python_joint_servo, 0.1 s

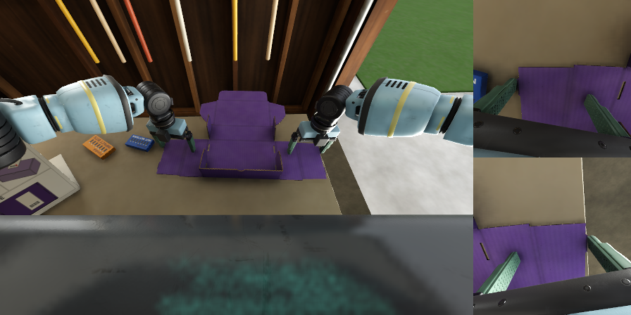R joints 99 41 -107 87 89 -67 42, 510 -250 873, -1 5 -100, 7 -100 -5, 110. L joints 95 35 -101 82 86 -71 36, 528 212 874, 0 -4 -100, -21 -98 4, 110. Torso joints 488. Base. Head 0 56. Camera 122 -3 1399, 56 0 -83, 0 -100 0
right.servo_j([1.724, 0.714, -1.872, 1.519, 1.549, -1.170, 0.739])
right.gripper.move(0.110)
left.servo_j([1.662, 0.616, -1.771, 1.433, 1.503, -1.234, 0.627])
left.gripper.move(0.110)
torso.move(0.488)
base.move(0.000, 0.000, 0.000)
head.move(-0.001, 0.977)

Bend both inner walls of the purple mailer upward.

right.servo_j([1.716, 0.728, -1.855, 1.531, 1.567, -1.144, 0.700])
left.servo_j([1.660, 0.606, -1.764, 1.433, 1.509, -1.232, 0.632])
head.move(0.000, 0.977)
